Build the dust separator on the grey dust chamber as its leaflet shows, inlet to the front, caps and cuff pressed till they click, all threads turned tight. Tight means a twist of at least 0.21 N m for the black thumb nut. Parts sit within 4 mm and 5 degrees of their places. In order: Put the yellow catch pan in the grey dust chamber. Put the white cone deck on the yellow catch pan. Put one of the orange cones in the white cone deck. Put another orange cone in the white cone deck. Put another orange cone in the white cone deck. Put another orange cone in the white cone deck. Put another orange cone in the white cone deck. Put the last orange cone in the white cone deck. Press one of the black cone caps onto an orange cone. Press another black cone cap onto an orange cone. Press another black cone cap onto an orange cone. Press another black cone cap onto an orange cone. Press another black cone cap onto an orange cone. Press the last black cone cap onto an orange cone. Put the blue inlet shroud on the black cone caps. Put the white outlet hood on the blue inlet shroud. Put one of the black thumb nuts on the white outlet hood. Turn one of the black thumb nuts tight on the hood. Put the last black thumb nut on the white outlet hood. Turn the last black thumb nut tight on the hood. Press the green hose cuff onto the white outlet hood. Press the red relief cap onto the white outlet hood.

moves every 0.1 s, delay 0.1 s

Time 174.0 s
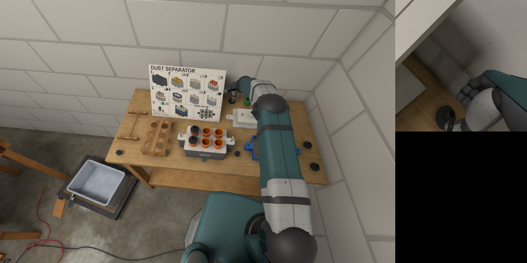C558 R556696437500600500505500600041t515519625i521575625m504575625e554600331 E521558

R500518499i500495500m500495500
R500514500t500504499i500499500m500499500
R500508500t500509498i500496499m500498499
Rt499500500i500499500m500499500
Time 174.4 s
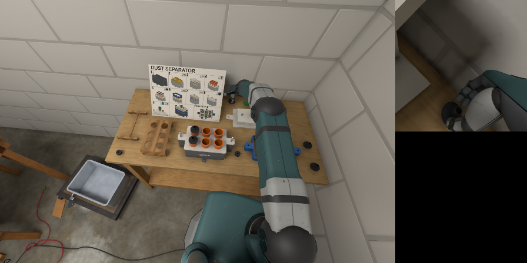C558 R556702437500600500505500600030t515525625i521570625m505570625e554605332 E521558

Rt500498500
Rt500501501i500497501m500496501
Ri500496500m500495500
Ri500495500m500495500
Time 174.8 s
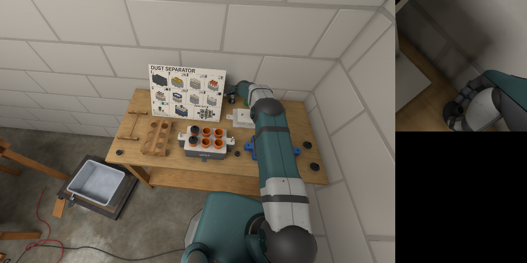C558 R556703437500600500505500600027t515526624i521568625m505569625e554606332 E521558

Rt500505500i500494500m500494500
Rt500505500m500495500
Rt500505500i500495500m500495500
Rt500505500i500494500m500494500
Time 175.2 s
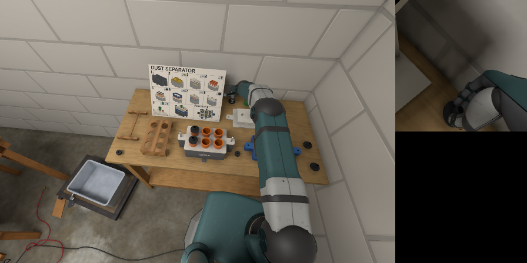C558 R556703437500600500505500600015t515532625i521562626m505562626e554606332 E521558

Rt500500499i500494500m500499500
Rt500505499i500497499m500498499
Rt501512496i500495497m500497497
Rt501517495i499494497m500496498
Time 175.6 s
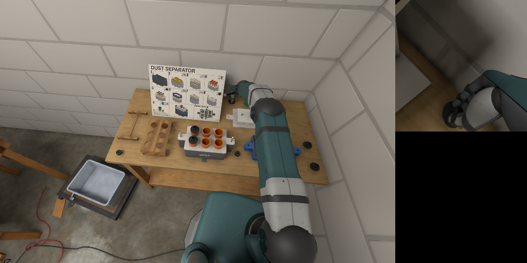C558 R556703437500600500505500600012t515531625i521558626m504560626e554606332 E521558

Rt501513496i499494498
R500499500
R500493500i500493498m500495498
R500488500t500511497
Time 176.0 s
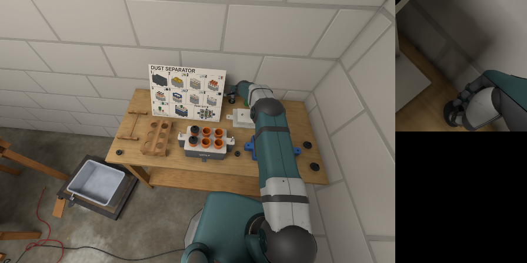C558 R556703437500600500505500600010t516535624i521559626m504560626e554606332 E521558

R500489500
hold
hold
hold
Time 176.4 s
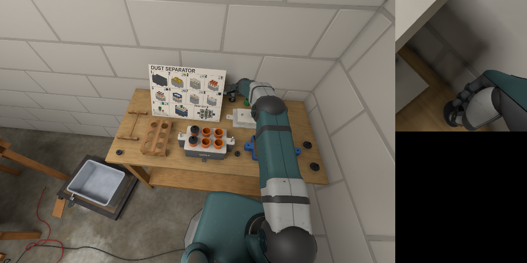C558 R556699437500600500505500600010t516535624i522558626m504560626e554603332 E521558

R500489498
R498477495
R494465488500499500500t500512496i499492497m500494498
R489460478500498500500t500511497i499493498
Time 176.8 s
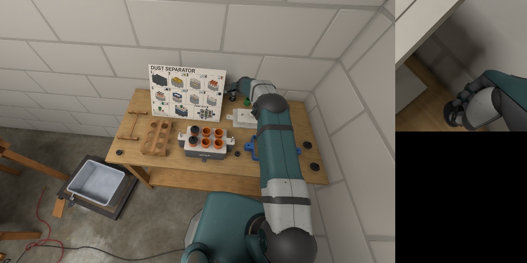C558 R555695436500600500505500600010t516535624i522558626m504560626e554598331 E521558

R483461468500497500500t500512496i499493497
R479465460500497500500t501514496i499492497
R477471454499496500500t501515495i499491496m501493497
R475476451499496500500t501516495
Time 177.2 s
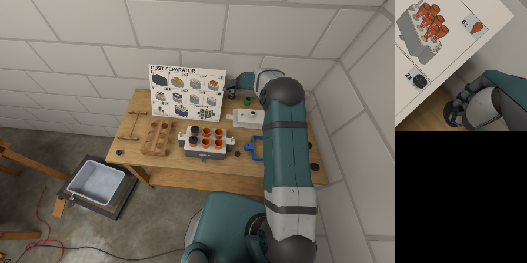C558 R549680424500600501501499600009t515534625i521558625m504560626e551577323 E521558

R474481450499496500500
R473485449498495500500
R473487449498495500500
R473488448499494500500
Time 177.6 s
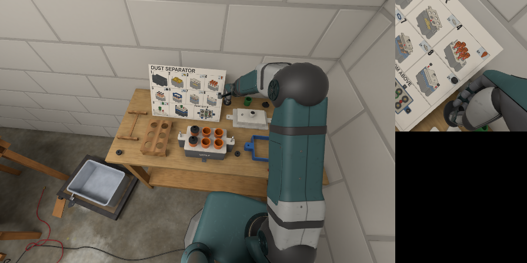C558 R539671404500600501495499600009t515535625i521558625m504560626e547559310 E521558

R472489448499494500500
R472490448499493500500
R472491448499493500500
R472492448499492500500
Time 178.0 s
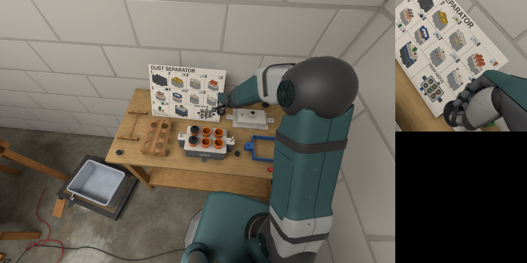C558 R528666383500600501486499599009t515535625i521558625m504560626e544548296 E521558

R471494447499492500500
R471496447499491500500
R472501449499491500500
R474507453499491500500
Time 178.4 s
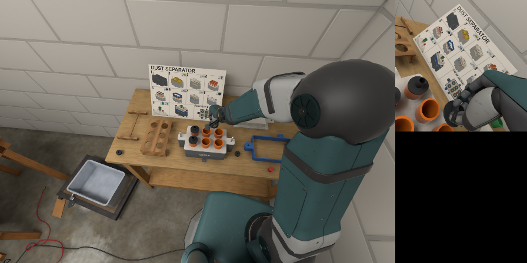C558 R517664361500600501475499597009t515535625i521558625m504560626e541540283 E521558

R480515466499493500500
R487521480499496500500
R493522491t500513496i500493498
R496518496t500511496i500494498m500494497
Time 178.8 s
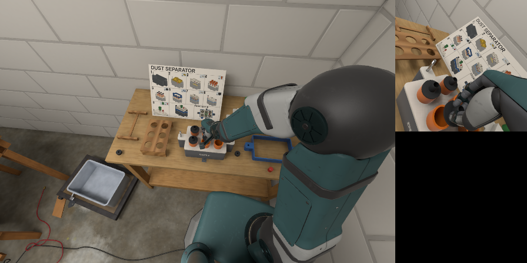C558 R510669347500600501465500594009t515535625i521558625m504560626e538540281 E521558

R498510499
R499504500500500500500
hold
hold
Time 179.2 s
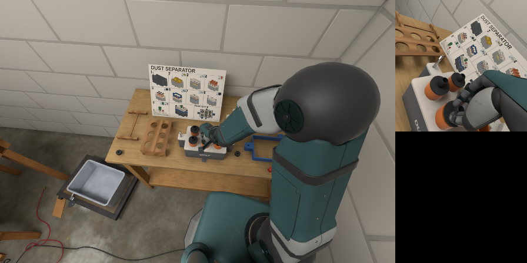C558 R509674346500600500465500594009t515534624i521558625m504560625e536542285 E521558

R500504500
R500509500
R500513500
R500515499t500513496
